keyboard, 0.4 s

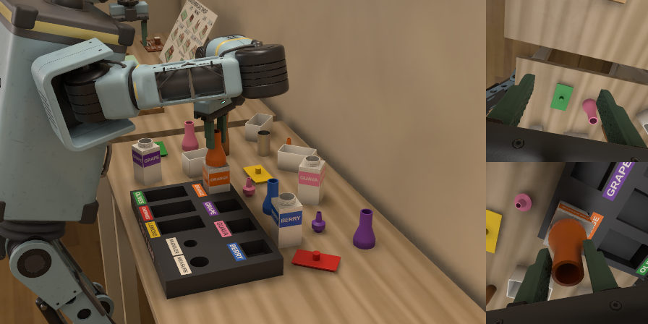R -71 654 1494, 0 100 0, -56 0 -83, 36. L -347 537 1981, -1 100 0, 95 1 32, 71. Base. Camera 829, 0 43 90, 100 1 0

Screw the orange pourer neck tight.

R> q46
